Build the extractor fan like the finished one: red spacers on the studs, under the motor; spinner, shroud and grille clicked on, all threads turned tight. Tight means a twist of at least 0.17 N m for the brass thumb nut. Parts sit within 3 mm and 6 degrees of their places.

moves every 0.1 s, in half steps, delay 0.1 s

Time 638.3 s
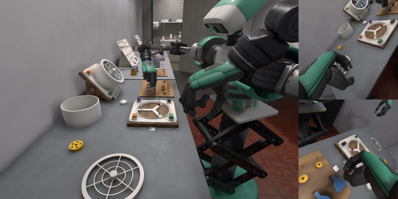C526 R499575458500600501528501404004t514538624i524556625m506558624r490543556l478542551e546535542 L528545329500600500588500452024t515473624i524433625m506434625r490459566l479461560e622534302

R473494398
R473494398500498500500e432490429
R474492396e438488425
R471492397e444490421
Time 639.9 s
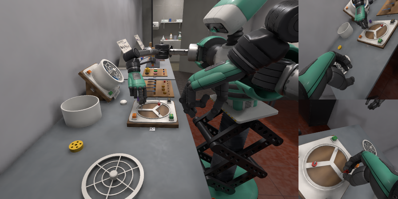C526 R486578411500600501529501404004t516537624i524556625m507557624r490543556l478542551e517535505 L528545329500600500588500452024t515473624i524433625m506434625r490459566l479461560e622534302

R499504502
Rt501511496m499496498
hold
hold
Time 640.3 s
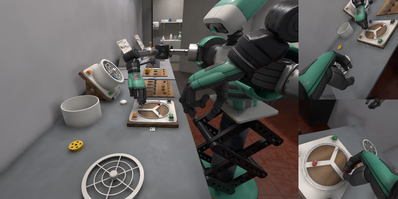C526 R486579411500600501529501404004t515537624i524556625m506557624r490543556l478542551e517535505 L528545329500600500588500452024t515473624i524433625m506434625r490459566l479461560e622534302

R502502501
R502504501
hold
hold
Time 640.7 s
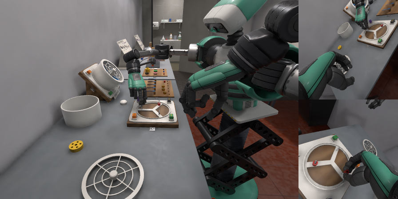C526 R486580411500600501529501404004t515538624i524556625m506557624r490543556l478542551e517535505 L528545329500600500588500452024t515473624i524433625m506434625r490459566l479461560e622534302

hold
R501502498
R501504498
hold
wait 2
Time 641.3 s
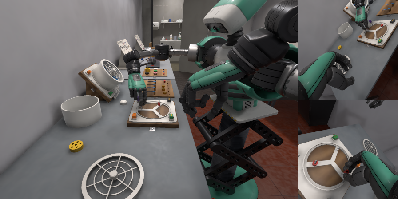C526 R486580411500600501529501404004t515537624i524556625m506557624r490543556l478542551e517536505 L528545329500600500588500452024t515473624i524433625m506434625r490459566l479461560e622534302

R498504499
R498506499
hold
hold
Rt500509497i498494498m500497499
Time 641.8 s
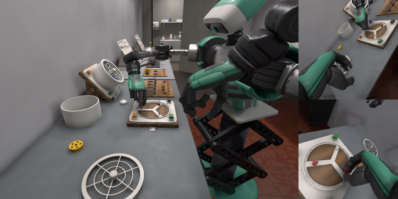C526 R486581411500600501529501404004t515537624i524556625m506557624r490543556l478542551e517536505 L528545329500600500588500452024t515473624i524433625m506434625r490459566l479461560e622534302

Rt499507498i498495499m500498500
R498502499
R498508499i499494498m500497499
R498516499t501508497m500496498
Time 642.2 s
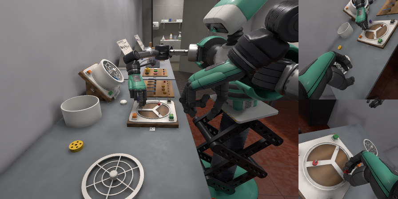C526 R486581411500600501529501404005t514537624i523557626m506557625r490543556l478542551e517536505 L528545329500600500588500452024t515473624i524433625m506434625r490459566l479461560e622534302

R498522499t501510497i499493497m500496498
R498522499i499494498
R498520499t500511497
R498518499i498493498
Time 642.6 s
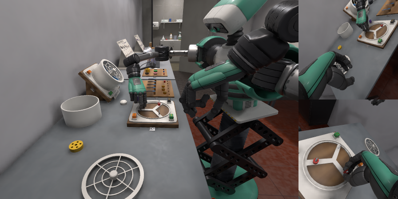C526 R486585411500600501529501404005t515537624i524556625m506557624r490543556l478542551e517538505 L528545329500600500588500452024t515473624i524433625m506434625r490459566l479461560e622534302

R498514499
Rt501509497i498495498m500497499
Rt501507498i499497499m500498500
Rt501506498m500499500r500500501l501500501
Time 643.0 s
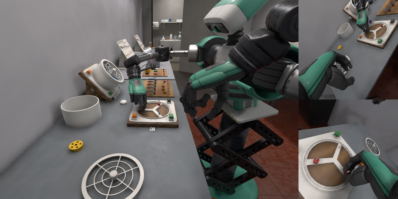C526 R486586411500600501529501404005t514536624i524555625m506557624r490543556l478542551e517539505 L528545329500600500588500452024t515473624i524433625m506434625r490459566l479461560e622534302

R497508501t501504499i500498500
Rt500502500i500499500m500500499l500499500
Rt499500500i500501500r500500499l499500499
Rt500499500i500502500m500502500
Rt500499499i500503500m500502500
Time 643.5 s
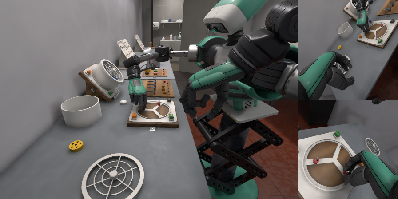C526 R486586411500600501529500404007t514534625i524555625m506557624r490543556l478542551e517539505 L528545329500600500588500452024t515473624i524433625m506434625r490459566l479461560e622534302

Rt500498499i500504500m500503500
Rt500496500i500508501m500505501r500499501l501500501
Rt501496500i500509501m500504501r500497503l501499503
Rt501498500i500510502r500498506l501499505
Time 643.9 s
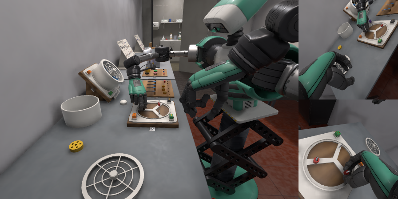C526 R486587411500600501529501404013t514531624i523557624m506561625r490542556l478542551e517539505 L528545329500600500588500452024t515473624i524433625m506434625r490459566l479461560e622534302

Ri500510502r500499504l500499504
Ri500510502r499501505l501497504
Rr500500505l501498503
Rl501499503
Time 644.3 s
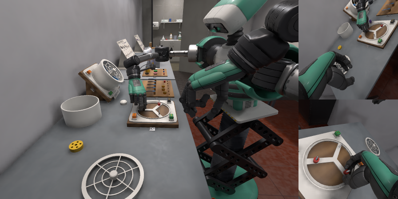C526 R486587411500600501529501404019t515530624i523566625m506563625r490541562l478539557e517539505 L528545329500600500588500452024t515473624i524433625m506434625r490459566l479461560e622534302

Ri501497500r500500502
Ri501495499r500499501
Rl500500501
hold
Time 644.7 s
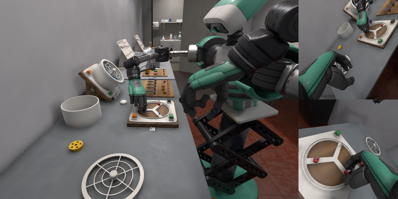C526 R486587411500600501529501404019t515530624i524565625m506563625r490540566l479539559e517539505 L528545329500600500588500452024t515473624i524433625m506434625r490459566l479461560e622534302

Ri499498500
hold
R500496500e501492503
R500474500i500498500e501482503
R500450504i500498500e500476504
R507426520500502500500i501500500e507470520
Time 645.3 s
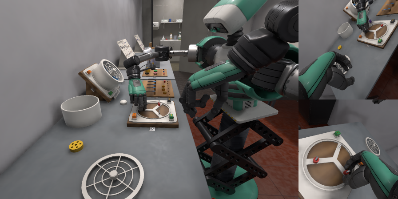C526 R486586411500600501529501404018t515530624i523563625m506563625r490540566l479539560e517537505 L528545329500600500588500452024t515473624i524433625m506434625r490459566l479461560e622534302

R516420541500504500500e514468538
R525438571500506500500i500501500e532476569
R532470595500508500500m500501500e546492588
R536490608498510499500e559500598
